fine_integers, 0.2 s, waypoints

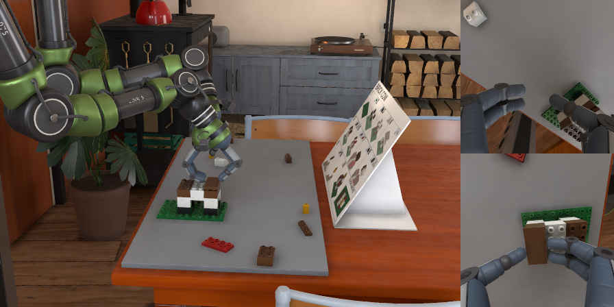R 456 129 95, 0 0 -100, -100 2 0, 30, tips 0 -24 129, 12 23 130, -12 23 131. L 429 281 113, 0 0 -100, 57 -82 0, 33, tips 0 26 130, 12 -24 131, -12 -25 131. Base. Camera 605 -1157 610, -8 94 -33, 100 8 0
45592,12950,9463,21941,-22440,11,2953,0,-2385,12916,1152,2263,13012,-1151,2292,13067,42862,28063,11319,-29952,-9470,75,3314,0,2569,12956,1151,-2436,13061,-1152,-2475,13072,0,0,0

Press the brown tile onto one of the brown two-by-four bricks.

45688,13025,9489,21943,-22439,15,2092,0,-1884,12916,1151,1863,13011,-1151,1792,13067,42852,28055,11322,-29950,-9470,74,3322,0,2592,12964,1152,-2465,13073,-1151,-2522,13072,4,-20,-1
